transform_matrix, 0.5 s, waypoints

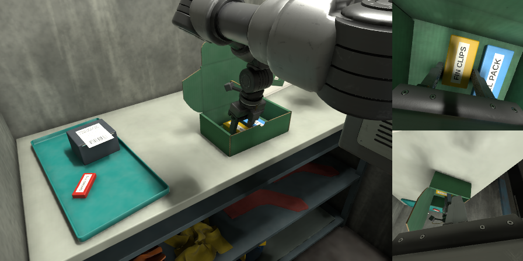R 543 -204 156, -10 61 -79, -82 -50 -28, 0. L 536 50 19, 26 0 -97, 2 -100 0, 62. Base. Camera -79 560 523, 74 -40 -54, -50 -86 -4
right matrix: 0.561 -0.821 -0.103 0.543 -0.618 -0.498 0.609 -0.204 -0.551 -0.278 -0.787 0.156; gripper: 0.000
left matrix: 0.966 0.020 0.256 0.536 0.019 -1.000 0.005 0.050 0.256 0.001 -0.967 0.019; gripper: 0.062
base: 0.000 0.000 0.000

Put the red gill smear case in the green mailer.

right matrix: 0.346 -0.933 -0.104 0.588 -0.592 -0.303 0.747 -0.199 -0.728 -0.197 -0.657 0.165
left matrix: 0.966 0.020 0.257 0.536 0.019 -1.000 0.004 0.051 0.257 0.001 -0.966 0.083
